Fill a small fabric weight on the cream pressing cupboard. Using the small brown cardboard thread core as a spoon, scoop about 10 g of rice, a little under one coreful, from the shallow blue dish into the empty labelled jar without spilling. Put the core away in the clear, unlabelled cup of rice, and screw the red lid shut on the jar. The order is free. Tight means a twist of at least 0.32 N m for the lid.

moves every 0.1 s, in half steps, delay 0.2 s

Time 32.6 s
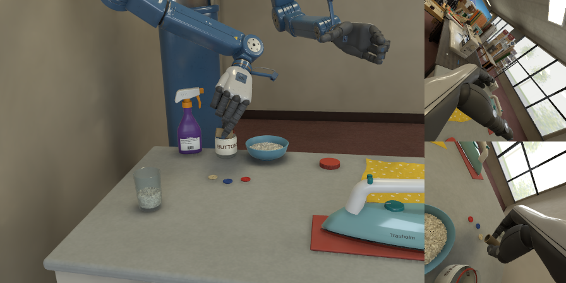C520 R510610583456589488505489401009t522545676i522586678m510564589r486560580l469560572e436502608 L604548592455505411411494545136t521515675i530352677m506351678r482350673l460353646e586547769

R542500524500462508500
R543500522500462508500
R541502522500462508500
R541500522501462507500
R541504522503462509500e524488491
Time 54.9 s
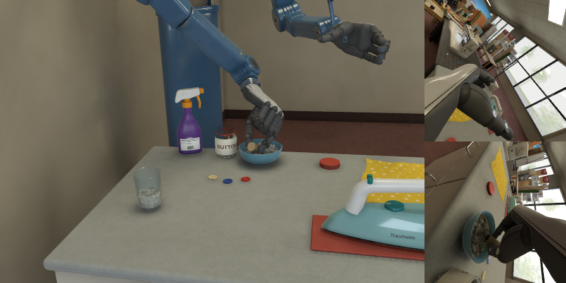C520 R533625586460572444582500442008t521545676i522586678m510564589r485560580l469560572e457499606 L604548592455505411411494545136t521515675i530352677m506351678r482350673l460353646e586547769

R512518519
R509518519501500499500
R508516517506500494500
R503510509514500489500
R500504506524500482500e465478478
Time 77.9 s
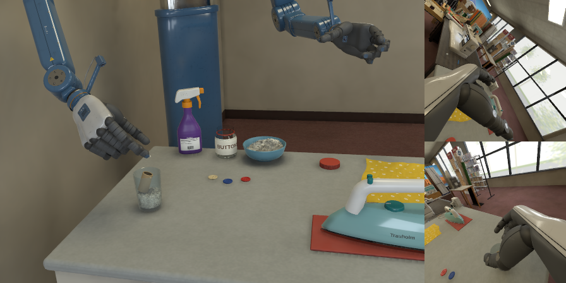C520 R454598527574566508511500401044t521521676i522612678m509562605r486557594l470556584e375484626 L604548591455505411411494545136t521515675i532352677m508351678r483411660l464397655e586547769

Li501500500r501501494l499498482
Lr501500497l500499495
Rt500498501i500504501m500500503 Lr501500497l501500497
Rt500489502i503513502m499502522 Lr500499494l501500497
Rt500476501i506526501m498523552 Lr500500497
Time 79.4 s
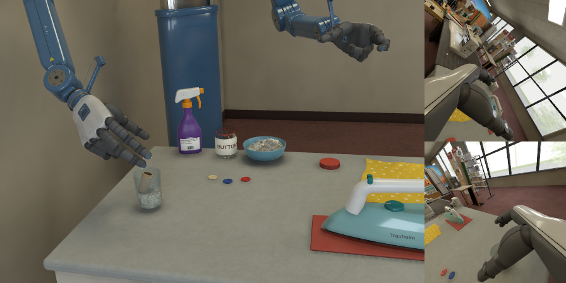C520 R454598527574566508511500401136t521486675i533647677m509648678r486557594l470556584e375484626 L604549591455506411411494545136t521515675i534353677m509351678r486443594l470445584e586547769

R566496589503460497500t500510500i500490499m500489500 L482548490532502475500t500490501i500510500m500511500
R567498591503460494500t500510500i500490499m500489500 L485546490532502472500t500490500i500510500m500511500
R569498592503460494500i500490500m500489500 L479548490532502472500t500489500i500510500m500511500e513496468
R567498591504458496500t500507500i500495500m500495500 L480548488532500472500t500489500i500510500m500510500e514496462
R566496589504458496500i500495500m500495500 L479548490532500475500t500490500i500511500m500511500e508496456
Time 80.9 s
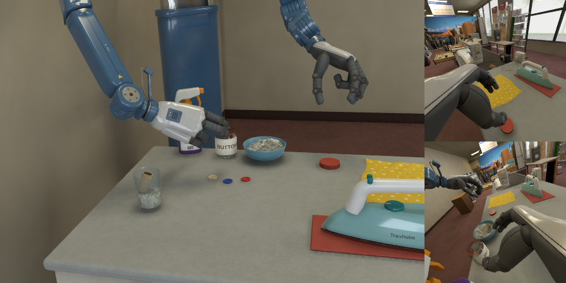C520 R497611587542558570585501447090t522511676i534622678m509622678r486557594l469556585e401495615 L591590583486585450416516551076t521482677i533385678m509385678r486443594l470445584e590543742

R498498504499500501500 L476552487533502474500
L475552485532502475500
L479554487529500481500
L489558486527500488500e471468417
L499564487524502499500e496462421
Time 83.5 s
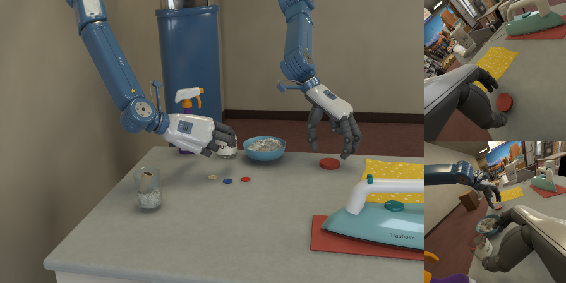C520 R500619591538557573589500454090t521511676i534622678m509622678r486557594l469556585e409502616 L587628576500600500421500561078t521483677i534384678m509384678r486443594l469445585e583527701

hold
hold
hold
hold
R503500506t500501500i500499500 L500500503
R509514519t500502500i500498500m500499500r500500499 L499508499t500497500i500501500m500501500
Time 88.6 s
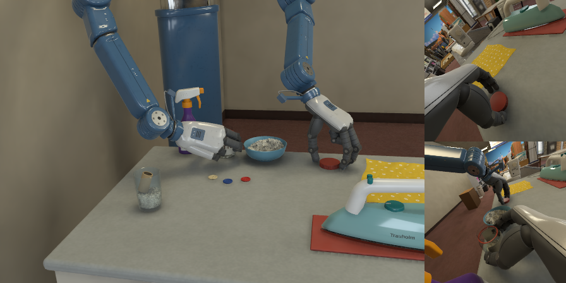C520 R508630607539557572588500452063t522524677i533608678m509608678r486561579l469560572e412510621 L587635575500600500421500561068t521478677i533389678m509388678r486443594l470445585e581522694

R484496471500524500500 Lt500496500i500505500m500505500
R491496476500526500500 Lt500496500i500505500m500505500
R496496479500528500500 Lt500496500i500505500m500505500
R505494482500530500500 Lt500500499i500501500m501500500
R507496485500530500500 Lt501486498i499506499m500505499r500500498l501500498
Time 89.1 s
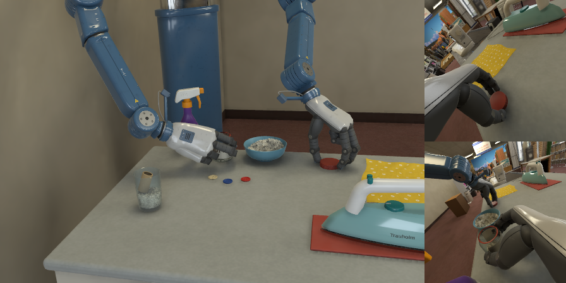C520 R505630599551557564578500437063t522524677i533608678m508608678r486561579l469560572e405509624 L587636575500600500421500561056t522473677i534396678m508395678r486443594l470445585e582521693

R507496485499532499500 Lt502472493i499512497m500511496r500500496l501500496
R510498485499532499500 L500492503t503462490i498518495m499517494r500500496
R509498486499534499500 L496470504r500500496l501499496e518492496
R510498485500532500500 L490444507t503464490i498520495m500518494r500500496l501499496e547488502
R510500488499532501500 L480424511i498519496m500518495r500500496e555488508
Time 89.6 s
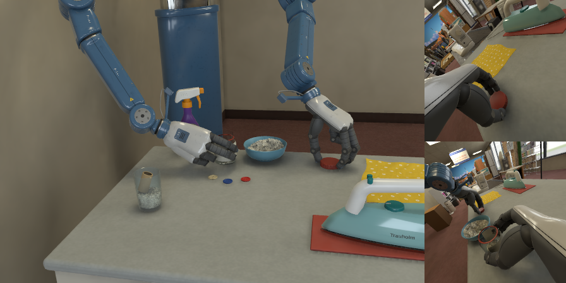C520 R507630593566557548559500419063t522524677i533608678m508608678r486561579l469560572e397511631 L587635575500600500421500561052t522470676i534397678m508396677r486443590l470444581e582521693

R512498486497528500500 L469418516r500499496l500499497e545492512
R509500495499518499500 L456412520r500499496l500499497e532496513
L447412523e524498510
R501500501500502500500 L436422525r499499496l500499497e508500506
L424438528e494504500
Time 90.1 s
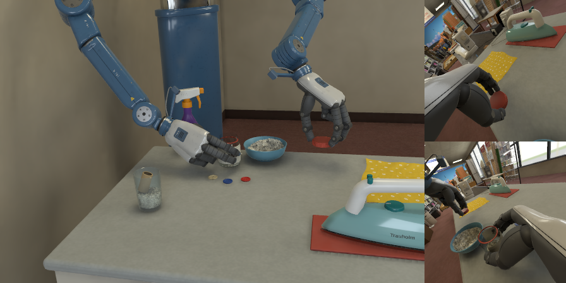C520 R510630589575557533541500409062t522524677i533608678m508608678r486561579l469560572e392517641 L580616578500600499421501561052t522470676i534398678m509397678r486442584l470442575e596521699

L413460533e477508499
Rt501538491 L404478539t502464490r500498498l500499499e466514499
L397492543e456518500
L394496543e451518497
R500498503 L393498541e445518497
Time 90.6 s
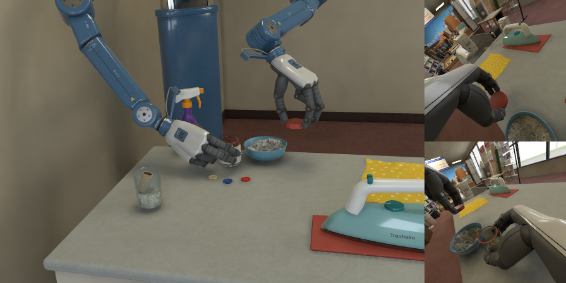C520 R510630589575557533540500408063t522524677i533608678m509608678r486561579l469560572e393517641 L559605586500600499421501561052t522470676i534398678m509397678r486441580l469441573e595523702

L396498541e444516496
L396496541e452504485
L399494542e470484465
L402488539e473476457
L410488536e463486469
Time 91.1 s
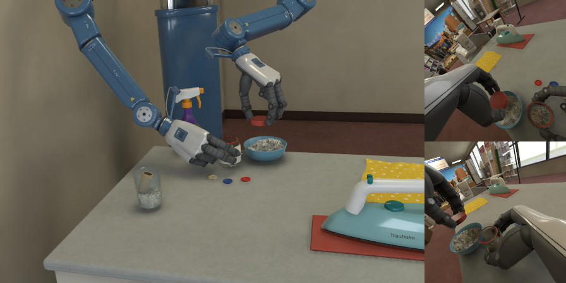C520 R510630589575557533540500408062t522524677i533608678m509608678r486561579l469560572e393517641 L533604596500600499421500561052t522470676i534398678m509397678r486440579l469441572e584528702

L441490526
hold
L501498504
hold
hold
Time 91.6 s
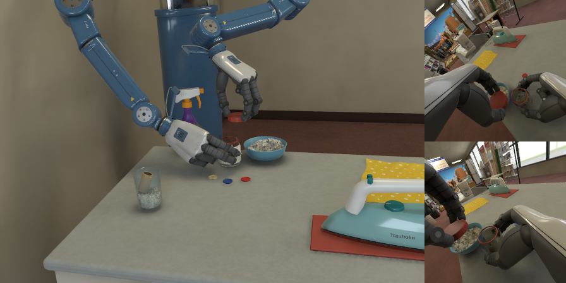C520 R510630589575557533540500408062t521524677i533608678m509608678r486561579l469560572e393517641 L518603602500600500421500561052t522470676i534398678m509397678r486440579l469441572e578525697

hold
hold
L501498501
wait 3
L484506477
L469514453
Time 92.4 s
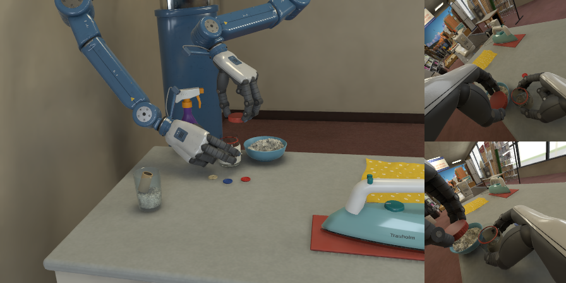C520 R510630589575557533540500408062t521524677i533608678m509608678r486561579l469560572e393517641 L518603602500600500421500561052t522470676i534398678m509397678r486440579l469441572e578525697

L459516442
L466516450
L475518465
L485518481
L494512494
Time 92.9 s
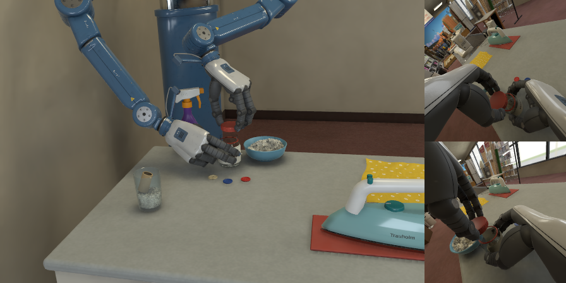C520 R510630589575557533540500408062t521524677i533608678m509608678r486561579l469560572e393517641 L511608590500600501421499561052t521470676i534398678m509397678r486440579l469441572e563522690

hold
hold
Lt504464490r499499500
hold
L500500503
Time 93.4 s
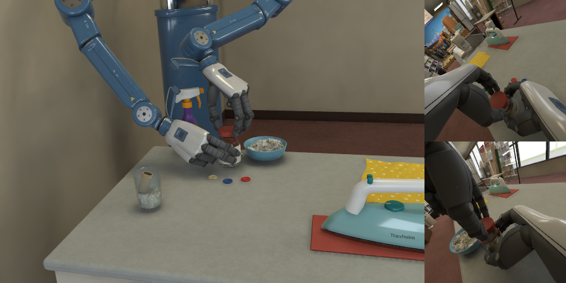C520 R510630589575558533540500408062t521524677i533608678m509608678r486561579l469560572e393517641 L510610589500600500421500561052t522470676i534398678m509397678r486440579l469441572e561522690

L501504504
L501508504
L501510504e493492490
L501508504
L504504504
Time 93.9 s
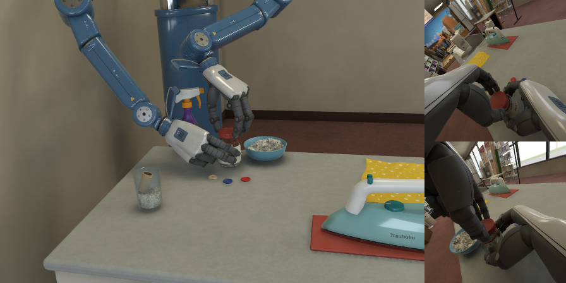C520 R510630589575557533540500408062t521524677i533608678m509608678r486561579l469560572e393517641 L510612589500600500421500561052t522470676i534398678m509397678r485439580l469441572e561522690

hold
L504498502
L503498500
L501500499
L499502499e490486484
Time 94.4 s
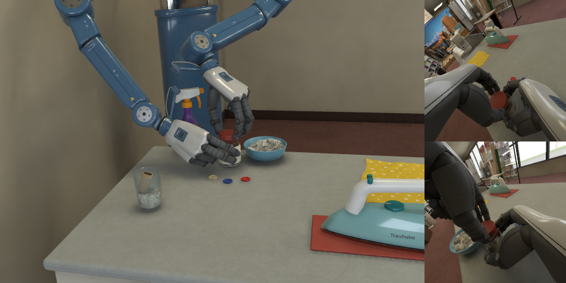C520 R510630589575557533540500408062t521524677i533608678m509608678r486561579l469560572e393517641 L510613589500600500421500561052t522470676i534398678m509397678r485439580l469441572e561521689

L496500498
L496498501
L496498504
L497500508
L500500508
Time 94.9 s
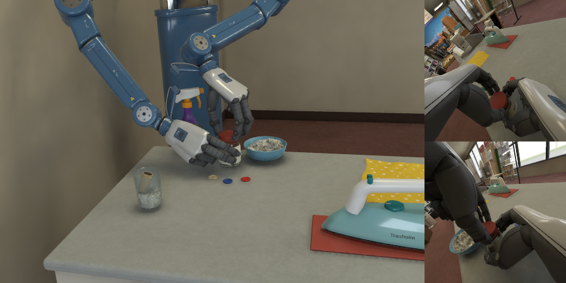C520 R510630589575557533540501408062t522524677i533608678m508608678r486561579l469560572e393517641 L510613588500600500421500561052t522470676i534398678m508397678r485439580l469441572e560520688

L501502507
L501502501
hold
hold
hold
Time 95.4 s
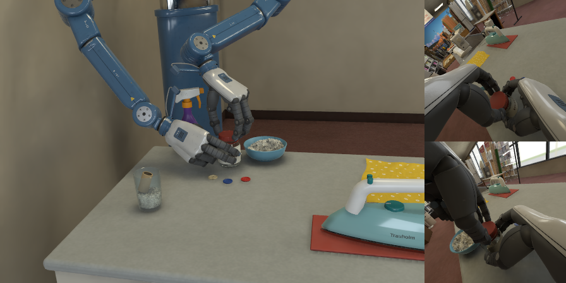C520 R510630589575557533540500408062t521524677i533608678m509608678r486561579l469560572e393517641 L510614589500600500421500561052t522470676i534398678m508397678r485439580l469441572e561520688

L501502501500536500500e544494497
L501502501500572500500
L506502503501594501500e609500518
L506502503500594503500
L504502502500594503500
L501502501498594504500t501463490m500517494
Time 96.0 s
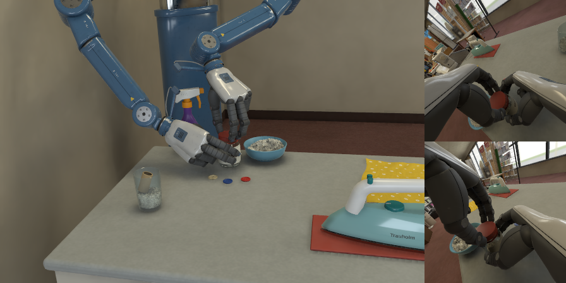C520 R510630589575557533540500408062t522524677i533608678m508608678r486561579l469560572e393517641 L510614589501600500450500586052t522470676i534398678m508397678r485439580l469441572e575520689

L503502500500596503500e581442472
L503502500501588504500t501472493i498514497m500513496
L506502500501558504500t501490498i499505499m500504499
L504500502500524506500t501500500i500499500m500499500
L503500503
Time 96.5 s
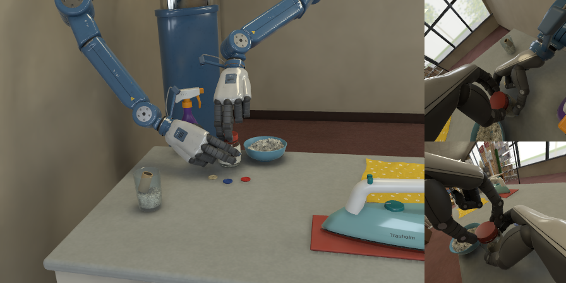C520 R510630589575557533540500408062t522524677i533608678m508608678r486561579l469560572e392517641 L510614589502600500533499594052t522471676i534399678m508398677r485439580l469441572e597507685

Lt500499500i500498500m500498500
Lt499499500
Lt499501500i500497500m500497500
Lt498505499i500494500m500493500r500501502l501502503
Li500494500r501505505l501503504
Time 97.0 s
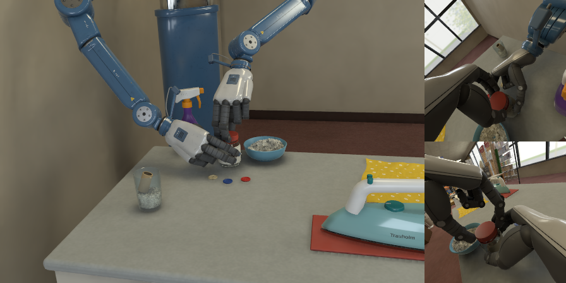C520 R510630589575558533540500408062t521524677i533608678m508608678r486561579l469560572e392517641 L510614589500600500537500593057t524474677i534396678m508396677r485439580l469441572e598507685

Lt498504500r500502508l501503508
Lt499500500r500501505e493492490
Lr500500504l501501505e493482481
Lt500498500r500500503l501501503e495472474
Lr500500503l501500503e494468470
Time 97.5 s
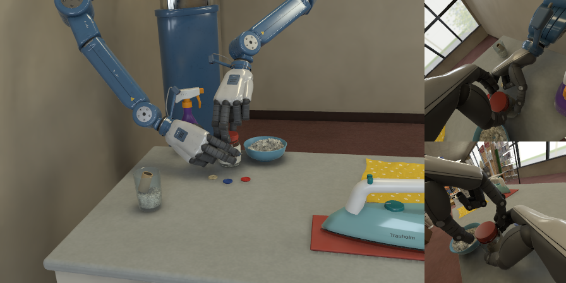C520 R510630589575557533540500408062t521524677i533608678m509608678r486561579l469560572e392517641 L510614589500600500537500593069t522480676i534390678m508389677r486442587l469444580e598507685

Lt500498500i500501500m501502500r500500505l501500503e492472474
Ri499480497 L499500501t500495500i500502500r500500503l500500501
L500502500500490500500t500500501i500500501m500500501r500500502l500500501e483516505
L500502503500458500500t500498500i500501500m500501500e471552528
L501500504500426500500t501487498i499505499m500505499r500500498l501499498
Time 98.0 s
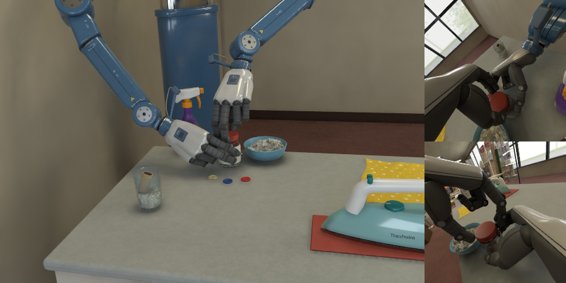C520 R510630589575557533540500408062t521524677i534608678m509608678r486561579l469560572e393517641 L510614588500600500537500593065t522477676i534391678m509391677r486443593l470445584e598501680

L498498504499408499500t501477496i499510498m500510497r500500496l501499496e424572534
L500496503497406497500t500500501i500499500m500499500r500500501l500500501
R503500506 L499496501499406496500e390542506
L499498501500406497500t503505501i501495501m500494502l500500502
L497498503500406497500t503502500i500498501m500498501l501500500e367516488
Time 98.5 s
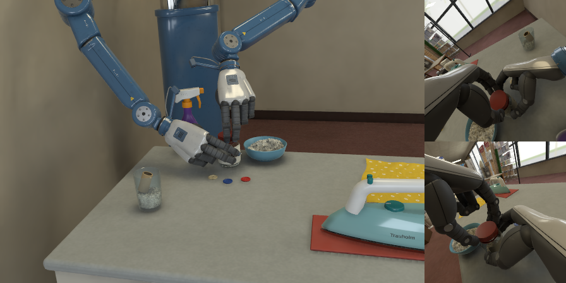C520 R509630589575557533540501408062t521525677i534608678m509608678r486561579l469560572e392517641 L510615589498600500480499598055t519472676i533395677m509396676r486443591l470444582e587515688

L500500506500416494500l501500500
L500498506500448494500t500499500i500501500
L501498507m500501500
hold
Lt499497500i500503500m500502500
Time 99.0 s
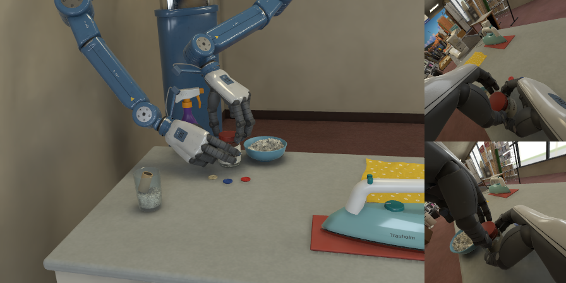C520 R510630589575557533540500408062t521524677i534608678m509608678r486561579l469560572e393517641 L510615588499600500421499561065t522477677i534391678m509391678r486443594l470445585e561520688

Lt500494500i500505500m500505500
Li500505500m500505500
Lt500500499i500506500m500505500
Li500506500m500501500
Li500506500
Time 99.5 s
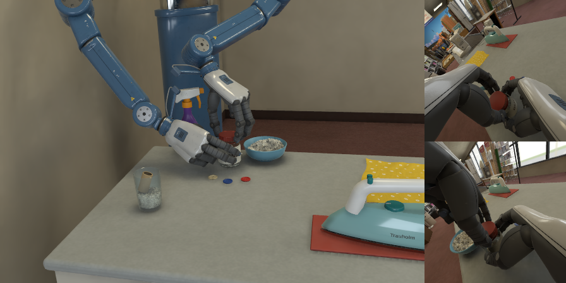C520 R510630589575557533540500408062t521524677i534608678m509608678r486561579l469560572e393517641 L510615589500600500421500561057t522474677i534396678m509395678r486443594l470445585e561520688

Lt501488499i499503499m500504499r500500499l500500499
Lt502473496i498509498m500511497r500500496l500500497
Lt503461491i498516496m499517495l501500496
Lt503462490i498518495m499518494r500500496l501499496
Lt503462490i498520495m499520494r500500496l501499496
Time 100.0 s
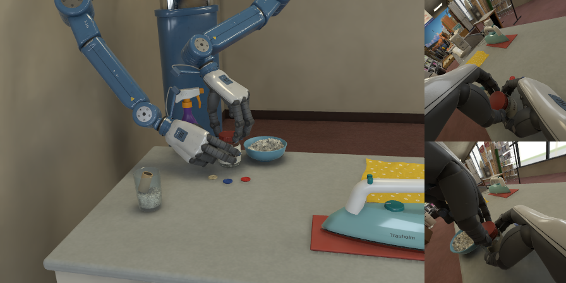C520 R510630589575557533540500408062t521524677i534608678m509608678r486561579l469560572e393517641 L510615589500600500421500561052t522472677i534399678m509397678r486443591l470445582e561520688

Lr500500496
Lr500499496l501499497
Lt503461489r500499496l500499497
Rt503538491i498480496 L501496501500510500500
L501496501500542500500r499499496l500499497e554496498
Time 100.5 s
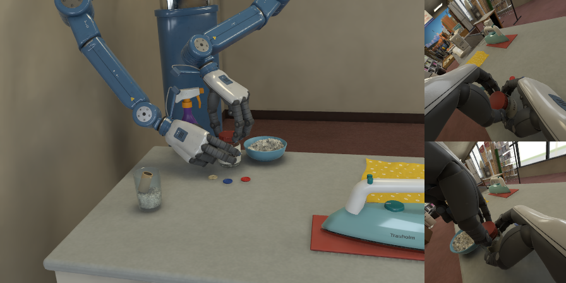C520 R510630589575557533540500408063t521524677i534608678m509608678r486561579l469560572e393517641 L510615588500600500421500561051t522472677i534400678m508398678r486443585l470443577e561520688

L501496501500574500500
L503498503500592503500e607500519
L504496502500594503500t502462489r500498498l500499498
L503496503498594504500
L501498501498594504500
